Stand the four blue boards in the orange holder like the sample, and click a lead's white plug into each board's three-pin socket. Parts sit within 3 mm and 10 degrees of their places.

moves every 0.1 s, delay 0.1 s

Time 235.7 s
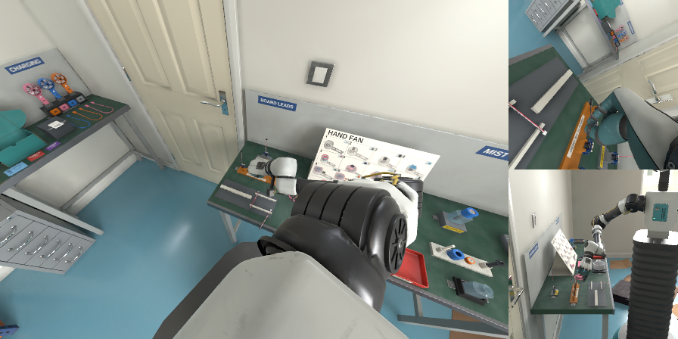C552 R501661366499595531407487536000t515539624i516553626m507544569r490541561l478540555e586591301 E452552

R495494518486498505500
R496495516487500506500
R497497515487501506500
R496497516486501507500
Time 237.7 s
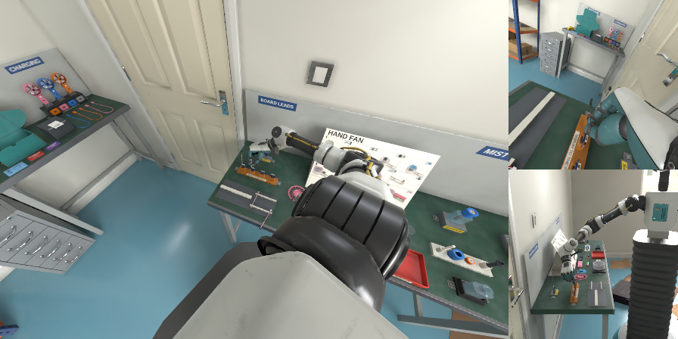C552 R496661383470593480412481544000t515539624i516553626m507544569r490541561l478540555e570593319 E452552

hold
hold
R500500498503501501500
R501501497505502502500
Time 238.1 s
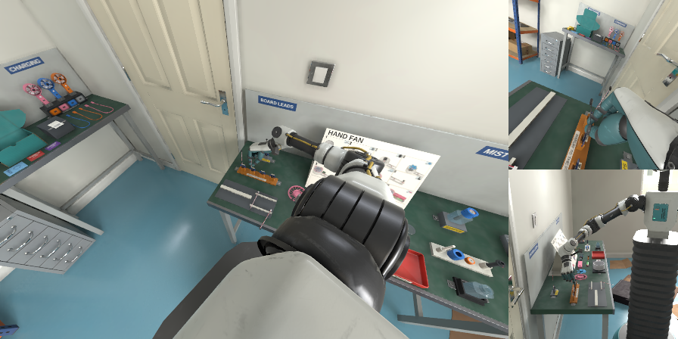C552 R496661383470593480412481544000t515539624i516553626m507544569r490541561l478540555e570593319 E452552

R501502495507503503500
R501501495507503503500
R500501496505502502500
R500501498
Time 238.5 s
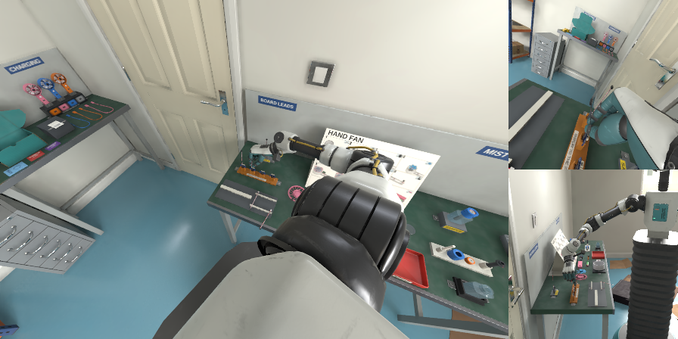C552 R496662382466593490415474545000t515539624i516553626m507544569r490541561l478540555e574590317 E452552

R499501499501500500500
R499500498
R499499497
R500499497
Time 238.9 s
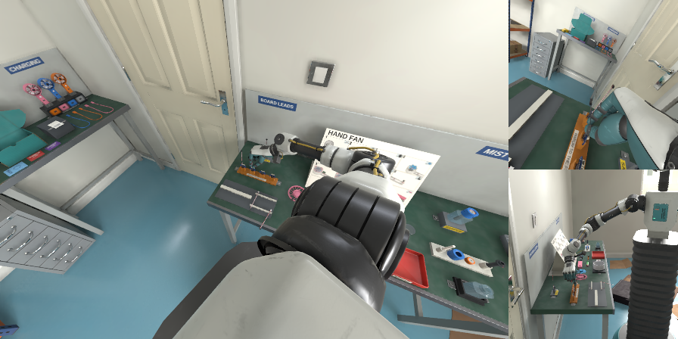C552 R496663381465593491415473545000t515539624i516553626m507544569r490541561l478540555e575590316 E452552

R500499498498500500500
R499499499496500499500
R498498501494500499500
R498498503492499499500
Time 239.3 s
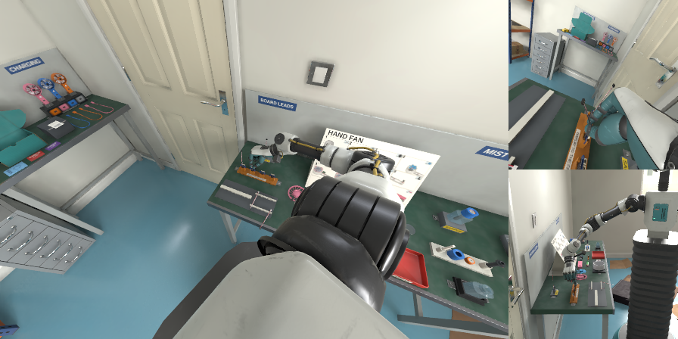C552 R497663381466593488415475546000t515539624i516553626m507544569r490541561l478540555e574590317 E452552

R499498504490498499500
R499498504490498498500t500504499
R498499503490499498500m500500499
R499499503491500498500
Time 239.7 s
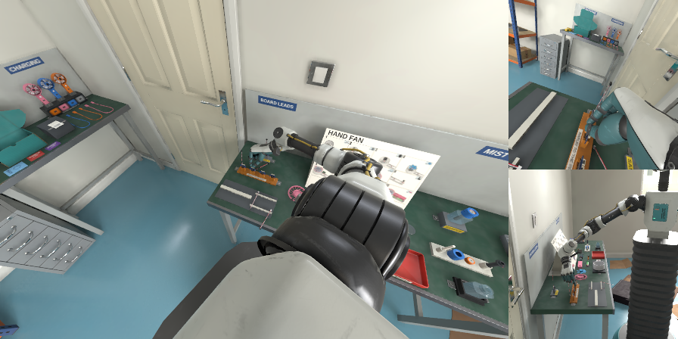C552 R497662382468591475413482547000t515541624i517552625m507544569r490541561l478540555e569594318 E452552

R499499503491500499500
R499499504492499499500
R499499504492499499500
R499499503492500498500
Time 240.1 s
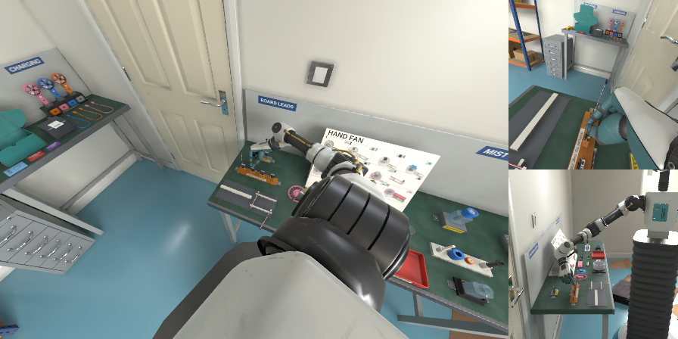C552 R496663383469588464413489548000t515541624i517552626m507544568r490541561l478540555e562598320 E452552

R499499502493500498500
R499499501495500499500
hold
hold
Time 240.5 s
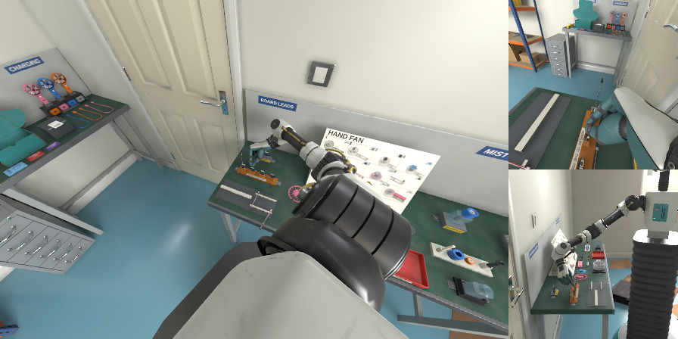C552 R496663384470585456413495549000t515541624i517552626m507544568r490541561l478540555e556600323 E452552

R500498499
hold
Rt500503499
hold
Ri501497499
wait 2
R500497499
R500496499
R499494498
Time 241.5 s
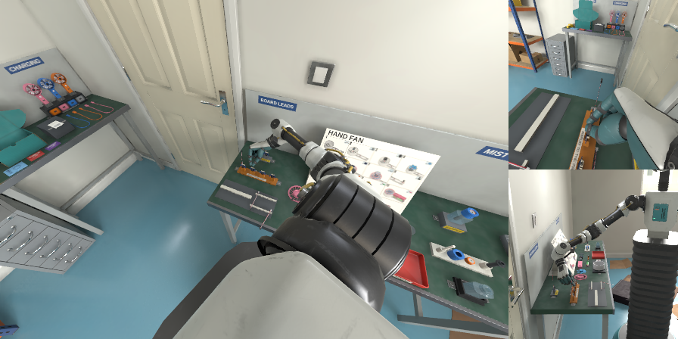C552 R496663384470585456413495549000t515541624i517552626m507544568r490541561l478540555e556600323 E452552

R499494498502500500500
R500494497506500501500
R500495495512501502500
R500495493516501502500
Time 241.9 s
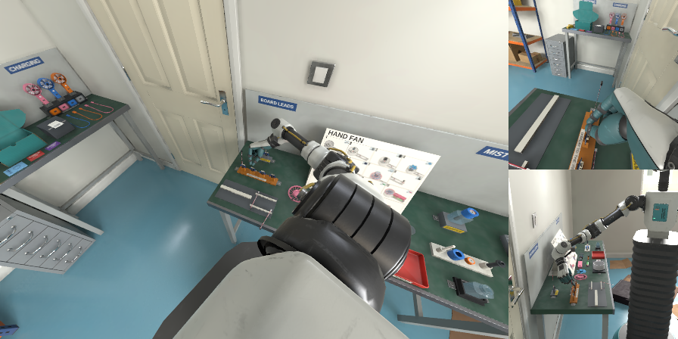C552 R496661384470587460413492548000t515541624i517552626m507544568r490541561l478540555e562597321 E452552

R500496491518501502500
R500496492516501502500r500500499
R499497494512501502500
R499498497507501501500
